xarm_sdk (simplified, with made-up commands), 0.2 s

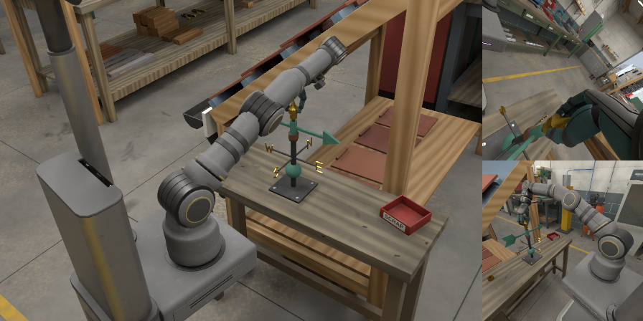R 547 130 1045, 0 1 -100, -40 92 1, 23, tips 16 20 105, 18 56 105, 4 55 105. Base. Camera -362 -721 1758, 51 63 -58, 74 -67 -6
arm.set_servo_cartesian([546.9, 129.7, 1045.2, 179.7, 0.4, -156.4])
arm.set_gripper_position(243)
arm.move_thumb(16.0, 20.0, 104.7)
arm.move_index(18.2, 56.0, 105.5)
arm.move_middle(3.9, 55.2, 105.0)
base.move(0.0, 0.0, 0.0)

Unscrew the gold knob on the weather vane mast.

arm.set_servo_cartesian([547.1, 132.3, 1044.2, 180.0, 0.1, -156.0])
arm.set_gripper_position(81)
arm.move_thumb(12.2, 43.5, 97.1)
arm.move_index(17.2, 43.3, 101.3)
arm.move_middle(4.1, 51.2, 103.5)
base.move(0.1, 0.0, 0.0)
